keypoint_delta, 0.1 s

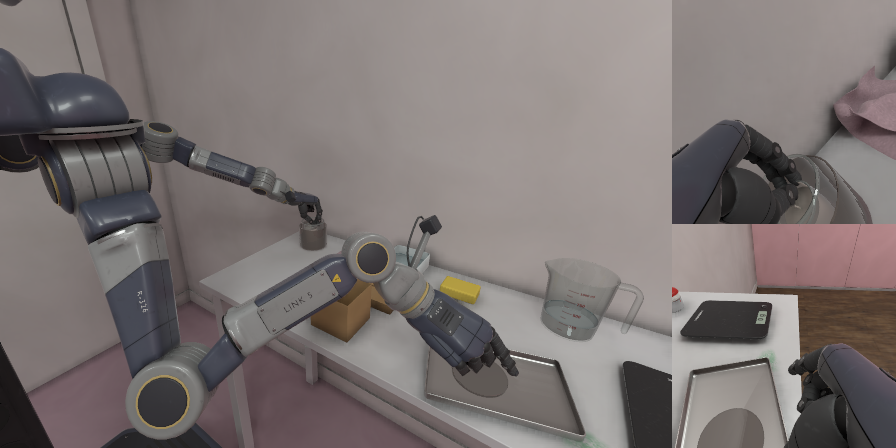R 217 373 392, 44 82 37, 64 0 -77, 71, tips 15 -12 123, 15 106 124, 6 44 74, -10 40 66, -22 39 59. L -74 419 1016, 22 96 16, -78 27 -56, 0, tips 16 -43 122, 25 -54 125, 8 -53 124, -10 -43 56, -22 -42 50. Camera 499, 0 38 92, 100 0 0

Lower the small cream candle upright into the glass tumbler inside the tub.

R500500500497500503503500496t500500500i500500500m500500500r500500499l500500500 L500498499500500500500500500t499502500i499498500m499499500r500500500l500500500
